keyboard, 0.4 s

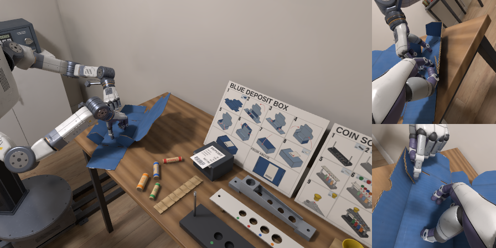R -323 756 998, 1 100 0, 40 0 92, 65, tips 15 7 125, 24 87 125, 6 87 125, -10 40 66, -21 39 60. L -373 757 1139, 21 96 -20, -19 24 95, 0, tips 33 -78 94, 29 -112 120, 5 -40 64, -10 -38 59, -22 -38 55. Base. Camera 1553, 0 58 81, 100 0 0

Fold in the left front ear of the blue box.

R> z2 thumb -1 -1 -1 middle -1 1 0 L> d20 r22 w31 k1
